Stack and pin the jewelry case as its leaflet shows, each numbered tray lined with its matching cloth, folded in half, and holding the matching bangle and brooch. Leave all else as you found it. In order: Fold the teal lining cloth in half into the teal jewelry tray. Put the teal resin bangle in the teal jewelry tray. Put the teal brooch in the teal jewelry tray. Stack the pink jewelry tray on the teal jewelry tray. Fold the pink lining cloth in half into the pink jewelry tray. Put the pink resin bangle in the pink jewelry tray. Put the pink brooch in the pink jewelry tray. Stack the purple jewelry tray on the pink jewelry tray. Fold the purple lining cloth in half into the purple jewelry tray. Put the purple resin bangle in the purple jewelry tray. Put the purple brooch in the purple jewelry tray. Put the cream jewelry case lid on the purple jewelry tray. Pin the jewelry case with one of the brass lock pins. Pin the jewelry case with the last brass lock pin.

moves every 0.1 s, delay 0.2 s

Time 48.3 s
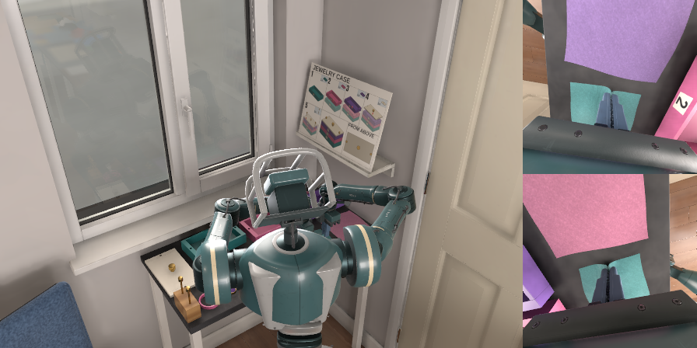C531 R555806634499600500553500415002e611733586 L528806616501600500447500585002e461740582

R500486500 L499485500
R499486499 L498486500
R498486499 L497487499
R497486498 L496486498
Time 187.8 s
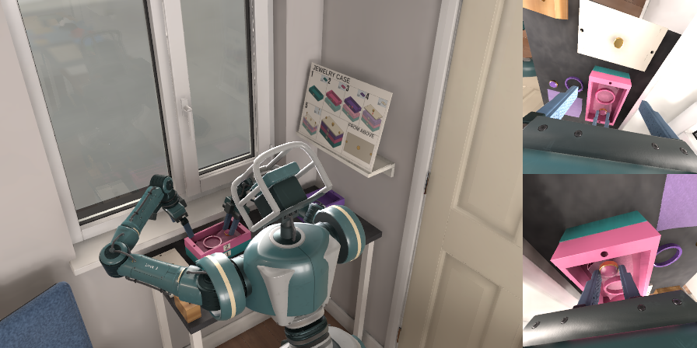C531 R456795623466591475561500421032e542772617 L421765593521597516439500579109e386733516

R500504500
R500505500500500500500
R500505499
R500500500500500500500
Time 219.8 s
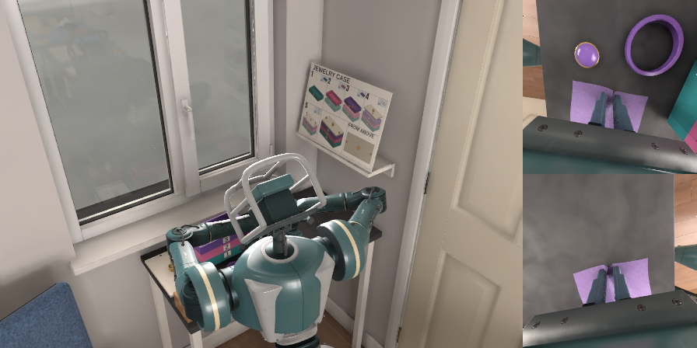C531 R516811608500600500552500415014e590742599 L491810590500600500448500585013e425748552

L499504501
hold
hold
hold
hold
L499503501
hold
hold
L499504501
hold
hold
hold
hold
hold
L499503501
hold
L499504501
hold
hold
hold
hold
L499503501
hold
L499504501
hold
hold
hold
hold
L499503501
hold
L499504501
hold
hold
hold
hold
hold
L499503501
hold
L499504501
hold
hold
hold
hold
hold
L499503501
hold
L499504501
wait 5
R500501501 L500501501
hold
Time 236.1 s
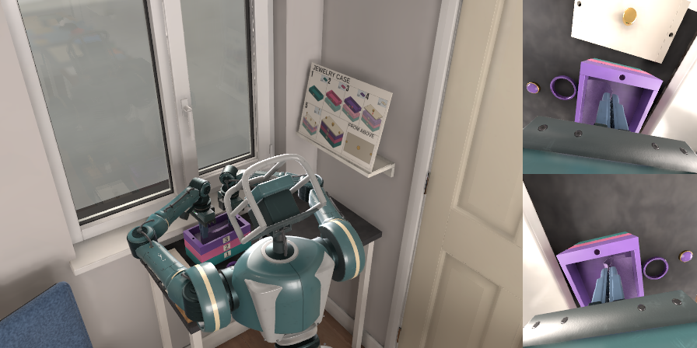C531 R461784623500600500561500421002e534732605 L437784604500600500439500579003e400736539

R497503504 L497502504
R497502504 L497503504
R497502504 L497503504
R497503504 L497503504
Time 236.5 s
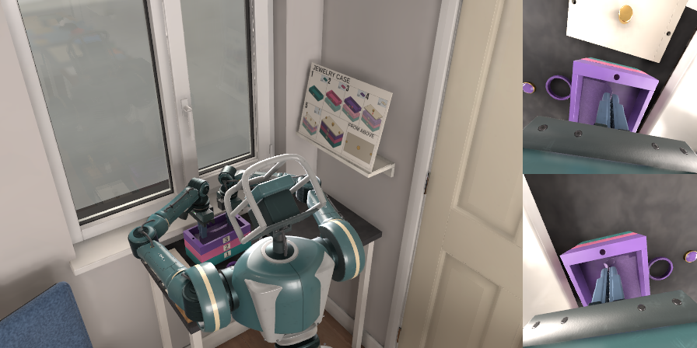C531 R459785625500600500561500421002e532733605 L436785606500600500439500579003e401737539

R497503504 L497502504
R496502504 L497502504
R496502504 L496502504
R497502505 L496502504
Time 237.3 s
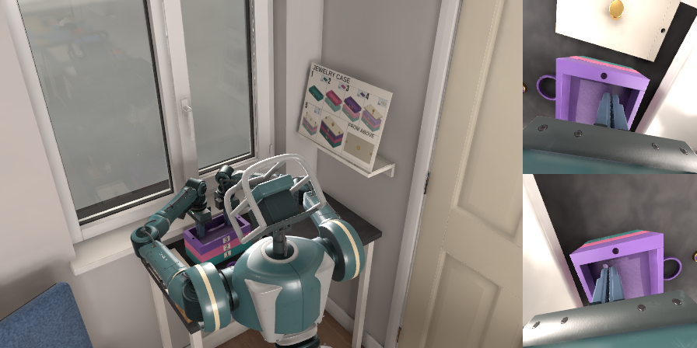C531 R457787629500600501561500421002e528734603 L433787610500600500439500579003e403738541

R498500503 L498501502
R499500501
L500500501
hold
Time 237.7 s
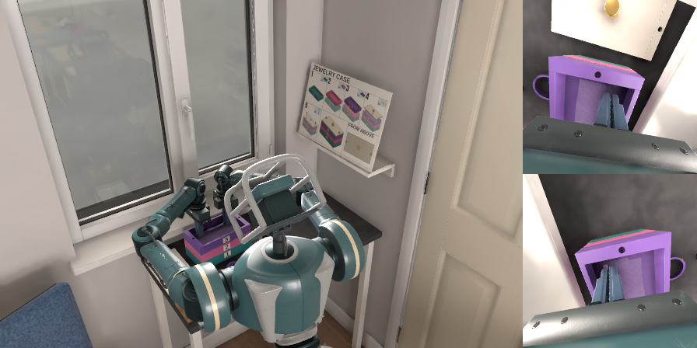C531 R456787630500600501561500421002e526734603 L432787611500600500439500579003e403738541

hold
R500500500500500500516 L500500500500500500516
hold
hold
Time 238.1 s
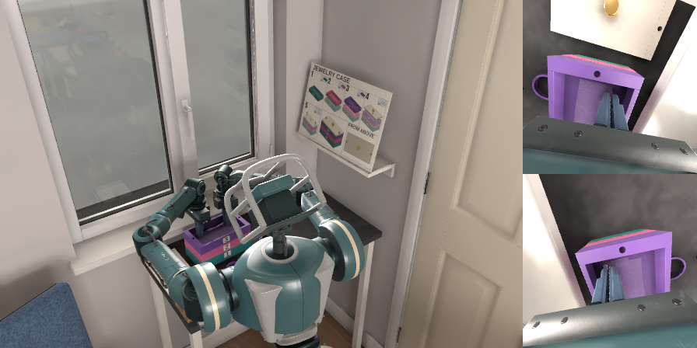C531 R456787630500600501561501421002e526734603 L432787611500600500439500579005e403738541

hold
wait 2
R499499500 L500499500
R499497500 L499497500
R500493500499500500500 L499492500
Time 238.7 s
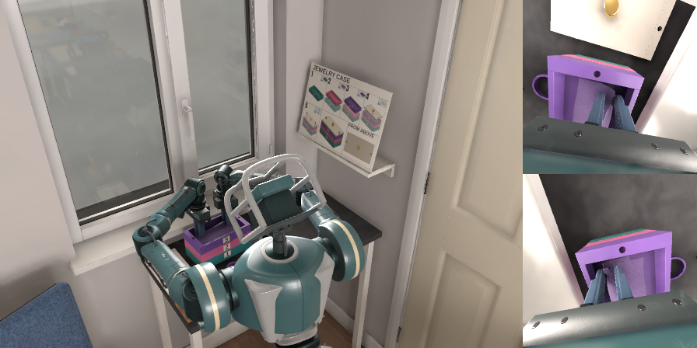C531 R456787630500600501561501421018e526734603 L432787611500600500439500579019e403738541

R500489500 L500488500
R500486500 L500486500
R500485499 L500485500
R501485499 L501485498
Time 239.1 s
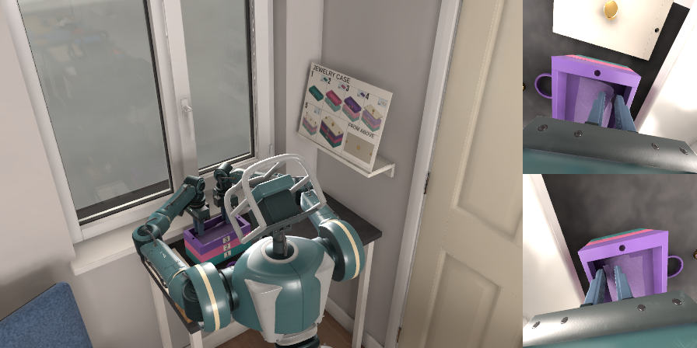C531 R455784630500600500561500421018e525732602 L432783611500600500439500579019e403736541

R502485497 L503485497
R503485496 L503485496e498490497
R504485495 L503486496
R504486495 L503487495
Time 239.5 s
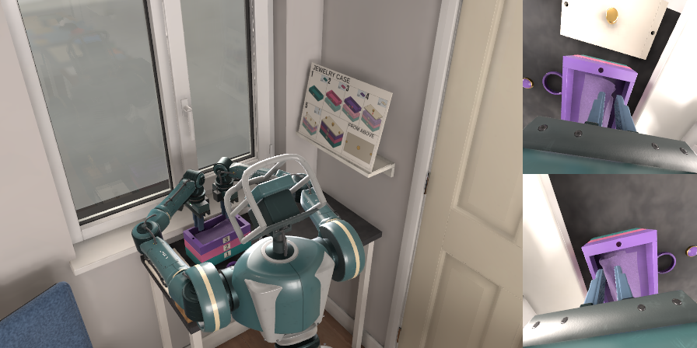C531 R456777629500600500561500421018e526728602 L432777610500600500439500579019e403732541

R503489496 L504489495
R502492498 L502492497
R501496499 L501496499
hold
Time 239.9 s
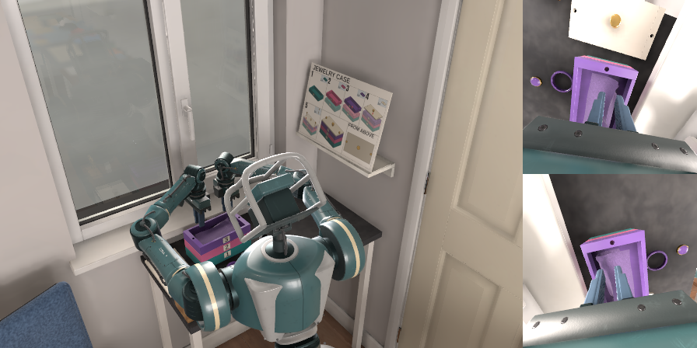C531 R457772627500600500561500421018e528726603 L434771608500600500439500579019e403730540

hold
R501500500 L501499500500499500500
R502500500500500500503 L502499498500497500507
R506500501 L504500495500493500500
R510499502500499500500 L507500492500489500509
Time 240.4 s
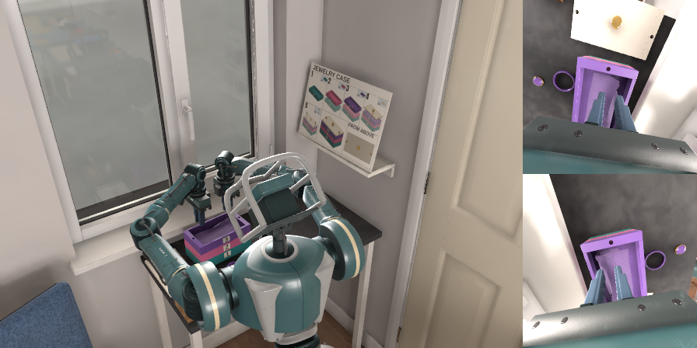C531 R458771627500600500561500421018e529725603 L434771608500600500438500579019e403729540

R513499502 L509500490500485500500
R514499502500499500503 L509499489500484500508
R514499502 L509500488500484499500
R514499502500498499500 L510500488500484499507e495498495
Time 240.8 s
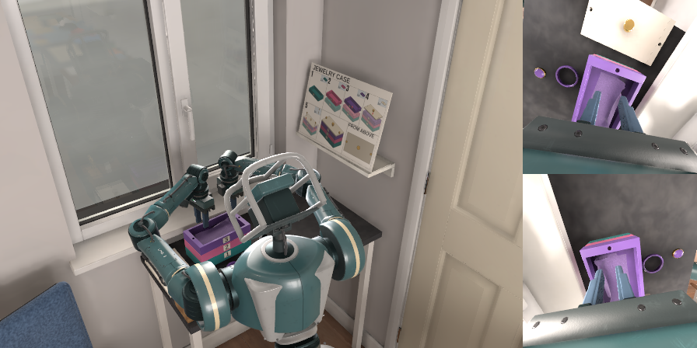C531 R461771628500600500562500421021e533725604 L437771605500600500427500569032e402730540

R514499502 L510500489500484500500
R513500502500499500504 L510499489500484500507
R513499503500499500500 L510499489500483500500
R514500502500498500500 L510500489500483500507
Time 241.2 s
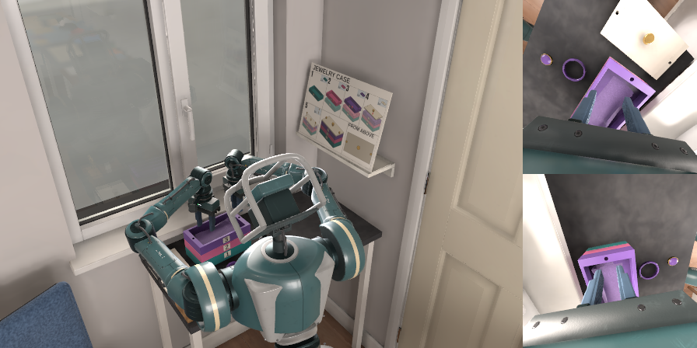C531 R468770629501600500563500423028e540726606 L441770599500600500411500546051e399729537

R514500501 L510500490500484500500
R514501500500498500505 L511501491500484500504
R513502497500497500500 L512503492500484500500
R513503495500497500500 L513505494500484500505
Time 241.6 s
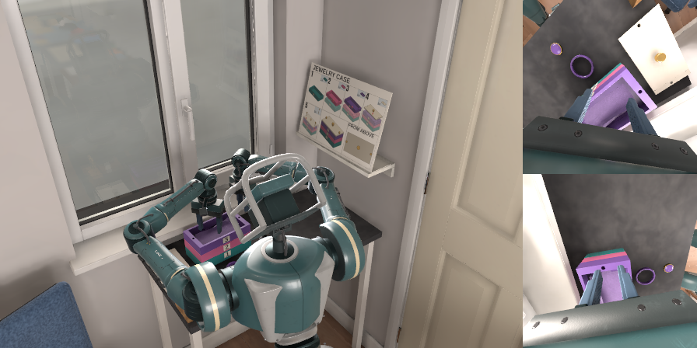C531 R474770630500600500565500424032e546726607 L446770595500600500403500523065e399729537

R514503494500497500500 L513506495500484500500
R514503494500496500505 L513506495500484500505
R514503494500496500500 L512505495500483499500e502499502
R513504494500497500500 L512505495500483499504e502499502
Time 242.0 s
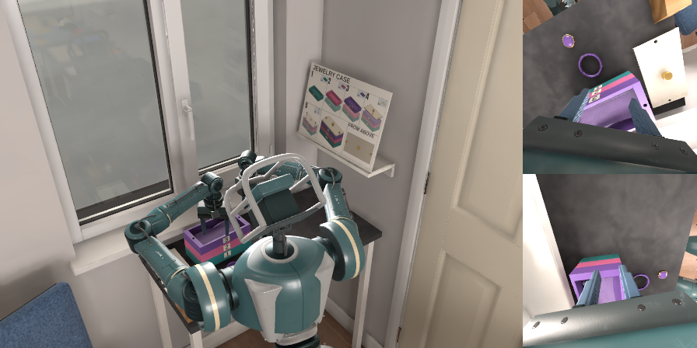C531 R480772628500600500569500427037e553727607 L451772592500600500400500499075e400731538

R514504494500497500500 L513505495500484500500e504499503
R514504494500496500504 L513506495500484500505
R514502494500496500500 L513505495500484500500
R513502493500496499500 L513505495500484500505
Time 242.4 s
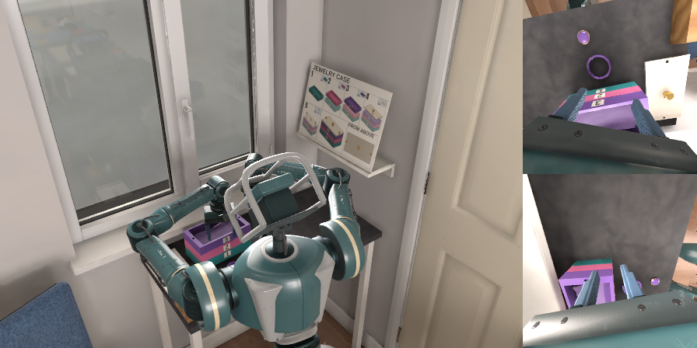C531 R486774625500600500573500431042e560728607 L457775590500600500403500474084e402730539

R514504492499496499500 L512507495500485500500
R514506491499496500504e515500498 L511509496500486500500
R515509486500495500500 L509516497500490500500
R516512480500494500500 L507523498500495500504
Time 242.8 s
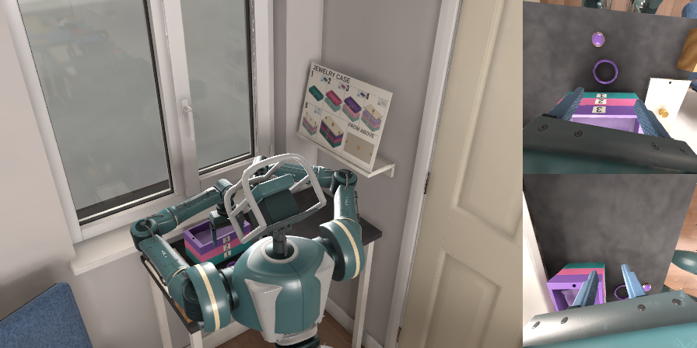C531 R492775622500600500577499436046e566729606 L462777588500600500412500452090e404731541

R517514476500494500500 L505529499
R517515475500494500500 L504530499
R515515475500493500500 L503529499
R513513478500494500500 L503526500
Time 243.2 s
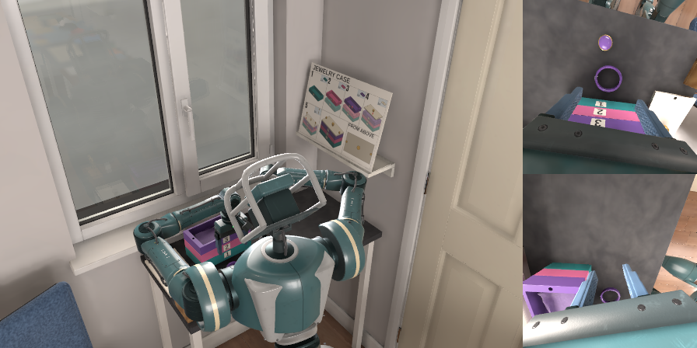C531 R499780613500600500582500443046e575731605 L465788587500600500416500446094e404737542

R509508485500496500500 L502517500
R505504493 L501508500500500500503
L500503500
hold
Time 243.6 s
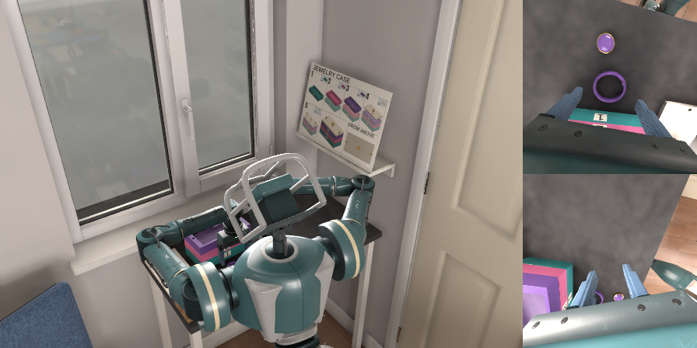C531 R504785605500600500586500449046e580733603 L466797587500600500416500446094e405742542

R500500500
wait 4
L500501500
L500502500500500500497
L500504500
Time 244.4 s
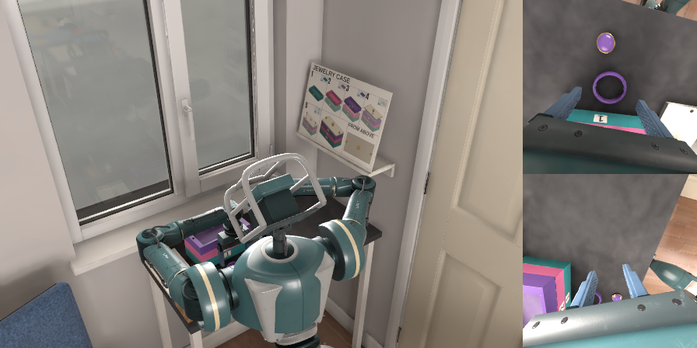C531 R504785605500600500586500449046e580733603 L466798587500600500416500446097e405742542

L500506500
L500506500
L500506500
L501505500
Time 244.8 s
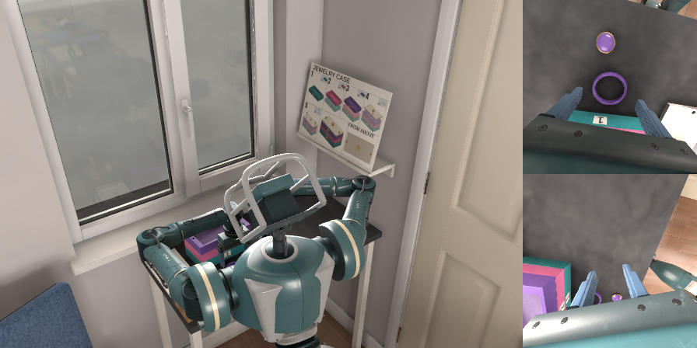C531 R504785605500600500586500449046e580733603 L466800587500600500416500446094e405743542

L501505500
L500506500
L500506500
L500506500e500500500
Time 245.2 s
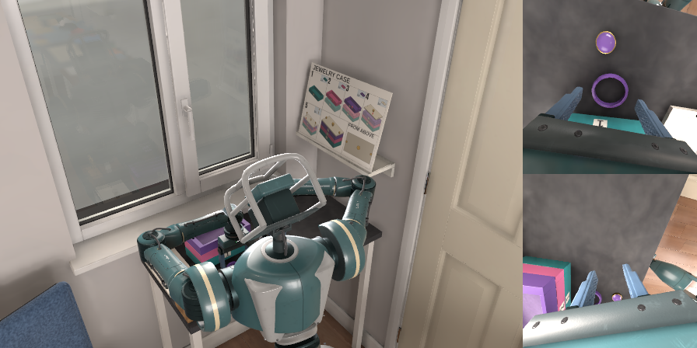C531 R504785605500600500586500449046e580733603 L466802587500600500416500446094e405744542

L501506500e500500500
L500506500e500501500
L500506500
L500505500
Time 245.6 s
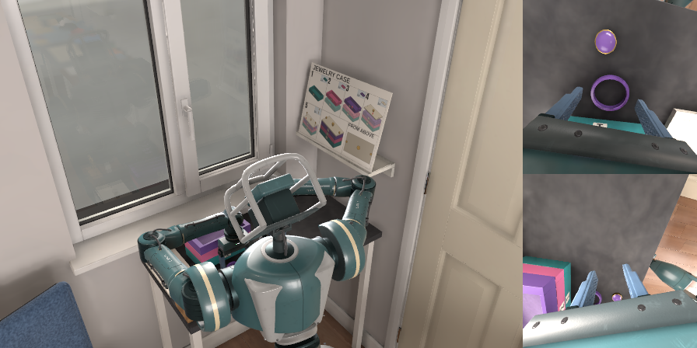C531 R504785605500600500586500449046e580733603 L467805587500600500416500446094e405745542

L501505500500500500497
L500506500500500500497
L500506500
L500506500
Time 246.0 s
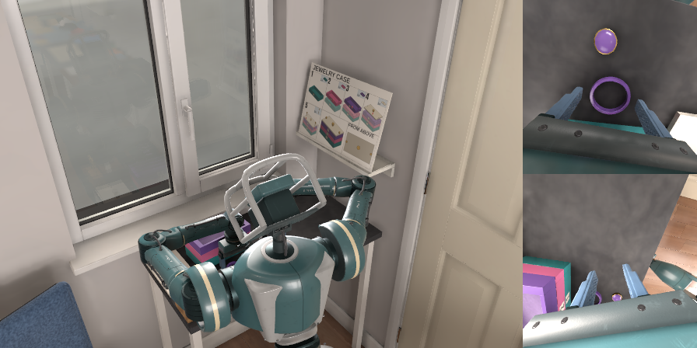C531 R504785605500600500586500449046e580733603 L467807587500600500416500446091e406746543

L500505500
L500503500
hold
hold
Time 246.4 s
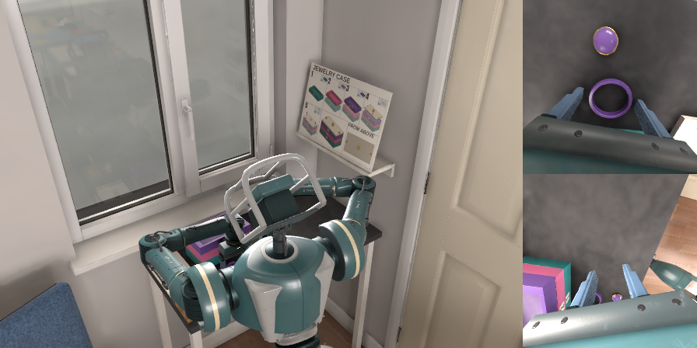C531 R504785605500600500586500449046e580733603 L467809587500600500416500446091e406747542

L500500500500500500496
hold
L500500500500500500496
L500500500500500500496
hold
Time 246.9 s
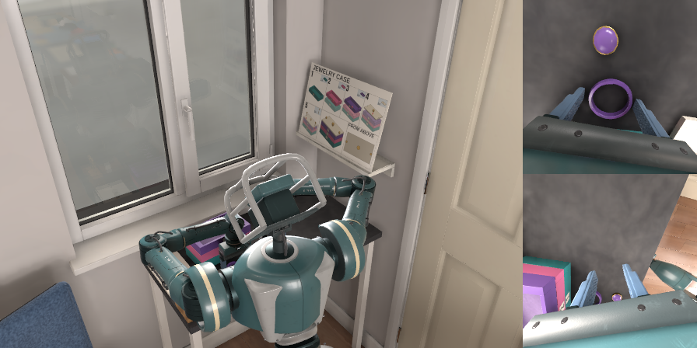C531 R504785605500600500586500449046e580733603 L467809587500600500416500446086e406747542

L500500500500500500496
hold
L500500500500500500496
hold
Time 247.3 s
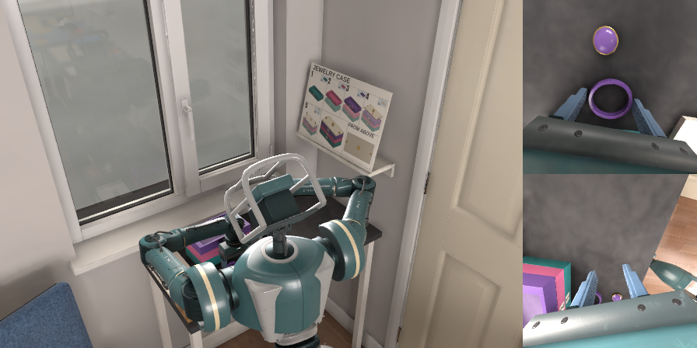C531 R504785605500600500586500449046e580733603 L467809587500600500416500446079e406747542

L500500500500500500496
hold
L500500500500500500496
hold
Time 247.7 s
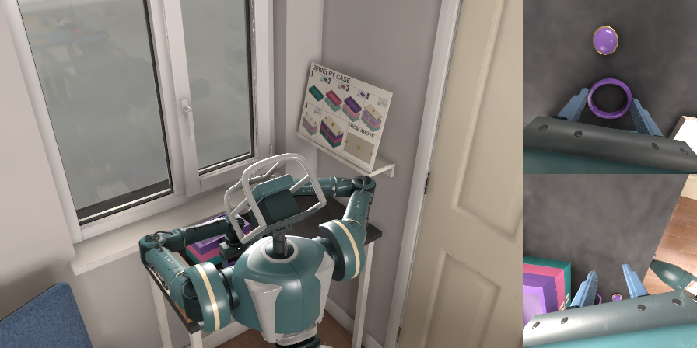C531 R504785605500600500586500449046e580733603 L467809587500600500416500446073e406747542

L500500500500500500496
L500500500500500500505
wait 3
L500498500
L500495500
R501501499 L500486500
R502501497 L500477499
R503502496 L500470500500499500500
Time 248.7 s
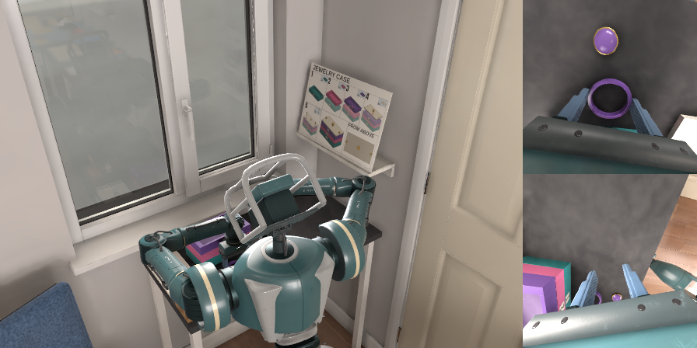C531 R504785604500600500586500449046e580733603 L467807587500600500416500446073e406746543

R503502497 L500468500
R502502497499499500500 L500468500
R502501497 L500468500
R502502496 L498469501e499481499
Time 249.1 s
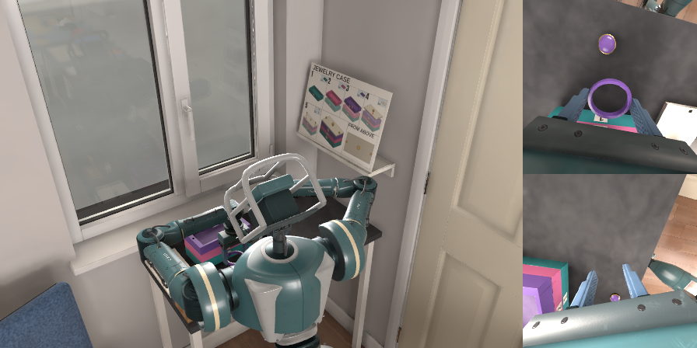C531 R506786603500600500586500450046e581734603 L467793586500600500416500445073e405740543

R502502495 L497470502
R501503492 L492473506
R500503489 L487476511
R497504486 L482481515500499500500
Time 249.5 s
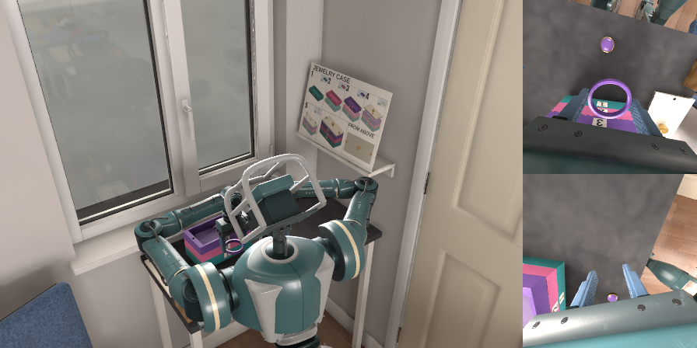C531 R506787601500600499587500450046e582734603 L465780588500600500416500445073e405732542

R493504484500500499503 L480487518
R487505482e484498506 L479493520500498500500
R484506480500500500500e479496506 L478498522500497500500
R483505480e479500506 L477500523500496500500
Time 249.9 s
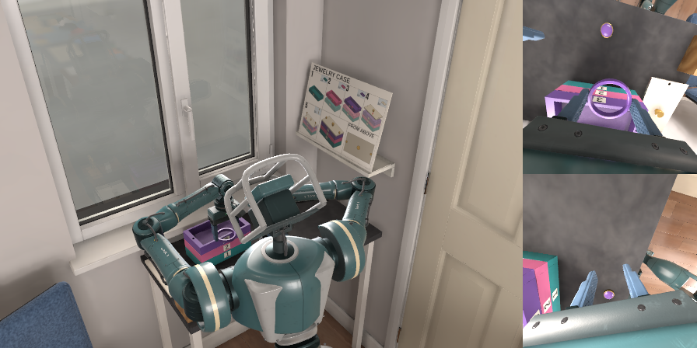C531 R503789594501600500586499450049e578734604 L457774595500600500417500444073e404730542

R482505480e477503506 L478501523500496500500
R481506480e476504506 L480502521
R480507479e473503505 L482504519501498501500
R479508479e471503504 L486508516
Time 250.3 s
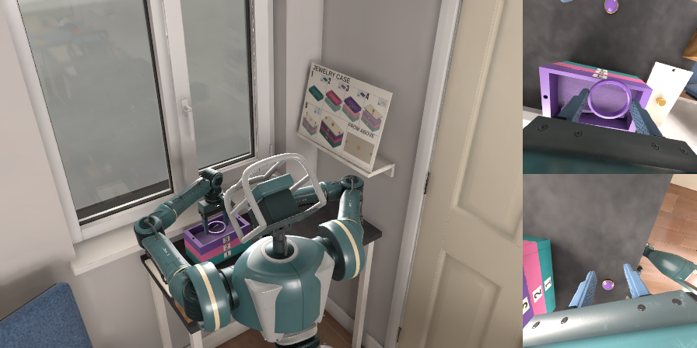C531 R495791585501600500586500450049e567735607 L447774605501600499420500440073e406729543

R478509481e471503503 L491512513
R479511482 L496516508
R482512485 L498518504
R488508490 L499514501
